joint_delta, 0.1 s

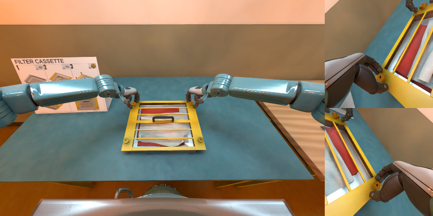R joints 90 43 -103 97 58 -44 44, 561 -170 61, 0 0 -100, 91 41 0, 38, tips 15 20 124, 24 74 125, 7 74 125. L joints 88 43 -100 98 55 -48 48, 558 165 60, -1 1 -100, -93 38 1, 38, tips 15 -20 125, 24 -73 125, 7 -73 125. Torso joints 329. Base. Head 0 50. Camera 138 0 520, 64 0 -77, 0 -100 0

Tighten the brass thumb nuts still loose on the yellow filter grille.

R530497459440722590180499t500500500i500500500m500500500 L478473525523397374713501t500501500i500500500m500500500 E499500
